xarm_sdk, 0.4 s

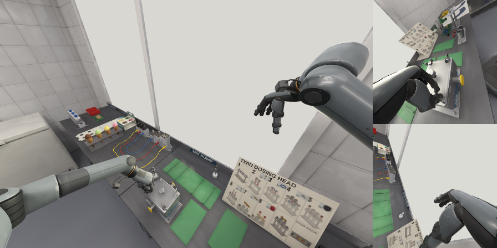R 531 -275 598, 0 0 -100, 100 0 0, 96, tips 17 -13 122, 29 106 123, 6 107 125, -18 107 121. L 515 234 140, -1 0 -100, -5 100 0, 0, tips 18 -41 121, 25 -62 125, 6 -43 73, -13 -41 65. Base. Camera 139 2 834, 83 3 -55, 4 -100 0
right.set_servo_cartesian([531.3, -274.9, 598.2, 180.0, 0.0, 90.0])
right.set_gripper_position(850)
right.move_thumb(16.8, -12.7, 121.9)
right.move_index(29.1, 106.0, 123.5)
right.move_middle(5.6, 107.0, 124.6)
right.move_ring(-18.0, 106.8, 121.1)
left.set_servo_cartesian([515.1, 234.1, 140.1, 179.8, -0.4, -177.2])
left.set_gripper_position(0)
left.move_thumb(17.6, -40.8, 120.7)
left.move_index(24.8, -61.6, 124.7)
left.move_middle(5.6, -43.5, 73.1)
left.move_ring(-13.2, -40.5, 65.3)
base.move(0.0, 0.0, 0.0)

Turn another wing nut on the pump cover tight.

right.set_servo_cartesian([530.3, -275.5, 598.2, 180.0, 0.0, 90.0])
left.set_servo_cartesian([514.8, 237.3, 136.8, 179.6, -0.5, -177.1])
left.set_gripper_position(140)
left.move_thumb(16.2, -20.9, 124.7)
left.move_index(24.9, -61.9, 125.2)
left.move_middle(5.6, -43.8, 74.9)
left.move_ring(-13.3, -40.0, 67.2)
